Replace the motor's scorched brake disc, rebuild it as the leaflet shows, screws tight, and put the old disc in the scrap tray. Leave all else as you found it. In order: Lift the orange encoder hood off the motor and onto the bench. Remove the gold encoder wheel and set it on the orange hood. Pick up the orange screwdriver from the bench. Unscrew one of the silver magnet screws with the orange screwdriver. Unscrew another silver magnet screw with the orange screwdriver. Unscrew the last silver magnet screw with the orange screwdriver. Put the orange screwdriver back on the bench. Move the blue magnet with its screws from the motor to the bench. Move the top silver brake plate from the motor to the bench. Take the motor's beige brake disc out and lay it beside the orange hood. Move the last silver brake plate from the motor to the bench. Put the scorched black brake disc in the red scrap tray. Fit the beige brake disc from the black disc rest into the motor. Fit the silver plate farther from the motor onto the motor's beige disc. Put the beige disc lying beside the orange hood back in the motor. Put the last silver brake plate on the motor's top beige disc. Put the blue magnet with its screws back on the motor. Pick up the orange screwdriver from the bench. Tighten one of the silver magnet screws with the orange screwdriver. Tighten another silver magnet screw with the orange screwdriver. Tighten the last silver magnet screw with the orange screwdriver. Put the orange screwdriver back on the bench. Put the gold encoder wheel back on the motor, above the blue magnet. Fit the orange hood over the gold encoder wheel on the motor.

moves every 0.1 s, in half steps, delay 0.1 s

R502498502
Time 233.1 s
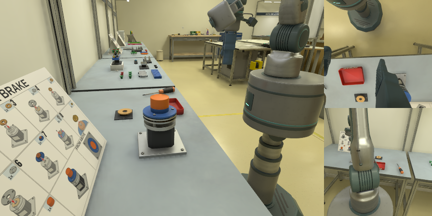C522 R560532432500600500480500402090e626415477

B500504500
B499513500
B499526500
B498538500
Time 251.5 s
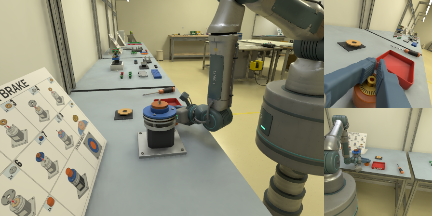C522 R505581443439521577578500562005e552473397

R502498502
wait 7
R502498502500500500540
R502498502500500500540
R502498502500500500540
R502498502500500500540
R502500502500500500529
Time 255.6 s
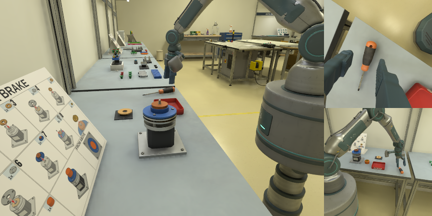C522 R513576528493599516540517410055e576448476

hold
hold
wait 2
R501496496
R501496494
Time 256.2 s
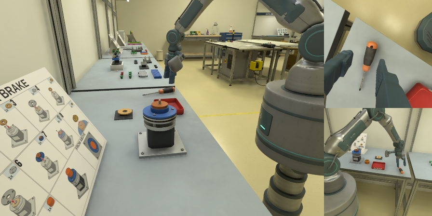C522 R513576528493598516539518410055e576448476

R501498494
hold
hold
hold
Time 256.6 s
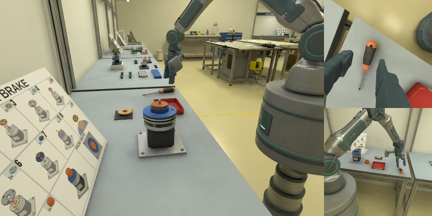C522 R513576527493598516539518410055e576448476

R499512504
R496530511
R495546515500502500500
R495550515
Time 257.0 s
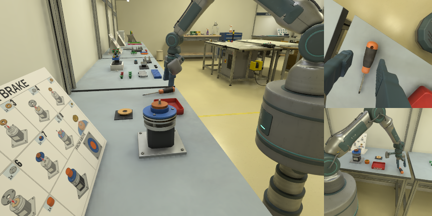C522 R512582530493599516539517409055e573453479

R496542511
R499530506
R499524504
R499522504
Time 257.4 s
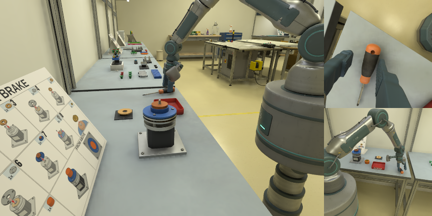C522 R511590532493599516538517409055e570459482

R498512502
R502502500
hold
hold
R502498498500500500460
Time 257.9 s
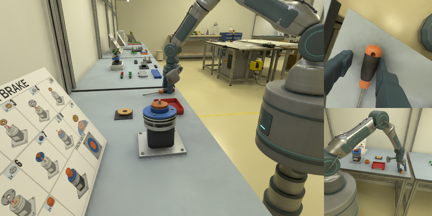C522 R511592533493598516538517409055e569460482

R502498498500500500460
R502498498500500500460
R502498498500500500460
R502498498500500500490
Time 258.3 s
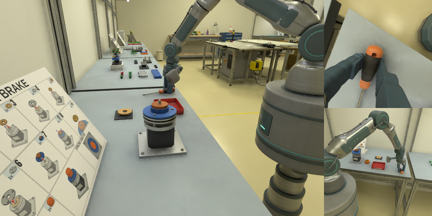C522 R511592533493599516538517409031e569460482

R502498498500500500490
R502494498500500500490
R502476498
R501454496
R500432490498504500500
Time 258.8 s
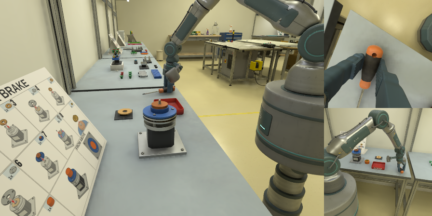C522 R511588533493599516538517409031e571457481

R497422476494508501500
R490436441484520501500
R485458403473534499500
R479472384469542498500
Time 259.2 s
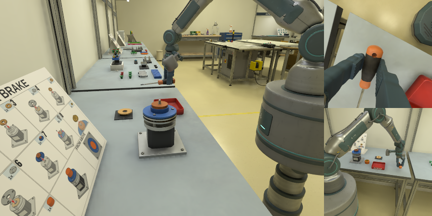C522 R509575521495600506524507403031e573450475

R476476376465542497500
R475476374464540495500
R476470376464540495500
R474462377464540493500
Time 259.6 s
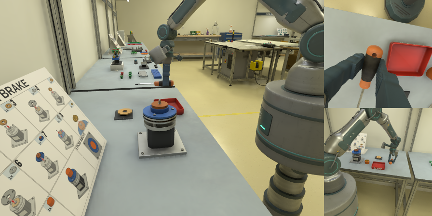C522 R503570494497598482493482402031e571447469

R474458379466538490500
R472456379466536490500
R471452381465536489500
R473448383465534487500
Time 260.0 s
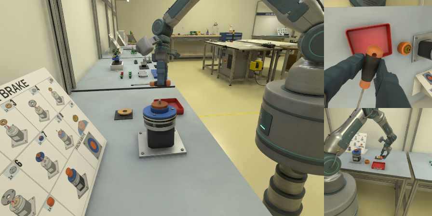C522 R497561468496591459464460415031e570445462

R473446385465532487500
R473444385467532486500
R474442387466532484500
R476440387464530483500
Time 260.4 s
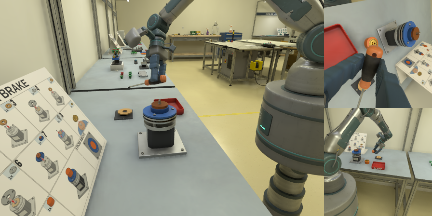C522 R491549444494579439441448438031e569443456

R476438389464530481500
R478436390464530481500
R478434390461530479500
R482432389459530476500
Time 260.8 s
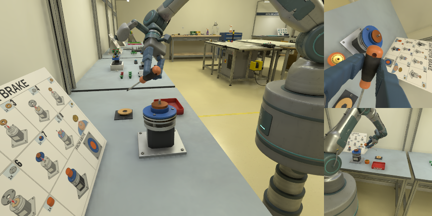C522 R486536420489561422422446469031e569441450

R485432391456530474500
R489432390452530473500
R491434394447530470500
R499442402444528466500
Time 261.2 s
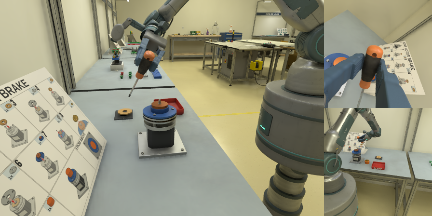C522 R483522396480534408409460505031e570440442

R509454413442528465500
R521474429440526465500
R529498449442522466500
R522534475461514477500
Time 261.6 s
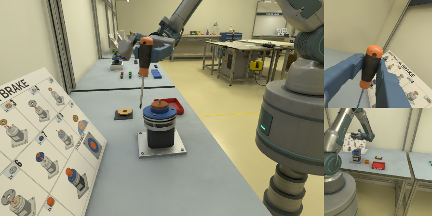C522 R487516380467501406406493533031e567441436

R513562495482506491500
R510558508495502497500
R508536511502500498500
R507514507
